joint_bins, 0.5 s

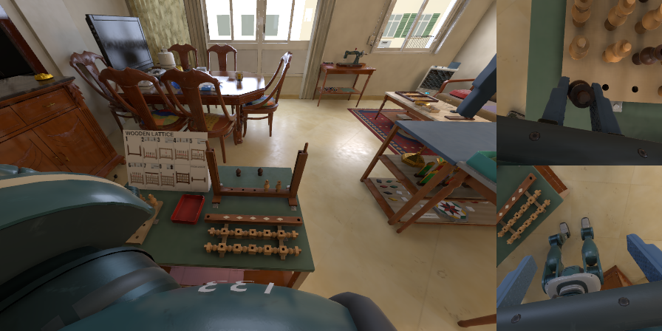R joints 152 27 -121 88 -38 97 -131, 394 -137 590, 0 0 -100, 0 -100 0, 110. L joints 65 103 -119 112 -133 58 -36, 147 581 87, -16 40 -90, 93 35 -1, 25. Torso joints 483. Base. Head 31 41. Camera 102 44 660, 65 39 -65, 52 -86 0

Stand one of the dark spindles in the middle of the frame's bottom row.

128 128 128 127 128 128 128 255 133 125 167 161 128 163 80 35 128 128 128 128 128 128
